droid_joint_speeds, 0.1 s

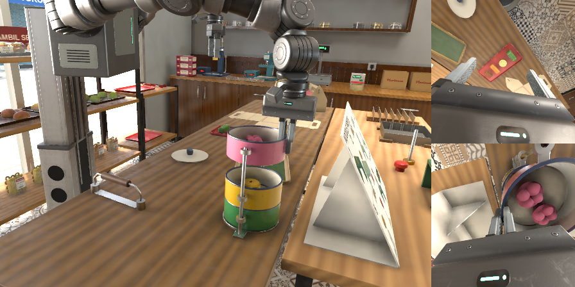R joints 102 32 -130 54 -68 28 43, 639 -449 204, 0 0 -100, -94 33 0, 5. L joints 140 34 -128 126 -61 29 -170, 430 259 375, 0 0 -100, -26 97 0, 110. Torso joints 859. Camera 505 -1145 436, -4 95 -31, 100 5 3

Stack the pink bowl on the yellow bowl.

[-0.29, -0.04, 0.03, -0.17, 0.19, -0.05, 0.00, 1.00, -0.02, -0.02, 0.00, -0.03, 0.00, 0.00, -0.01, 0.00, 0.000]
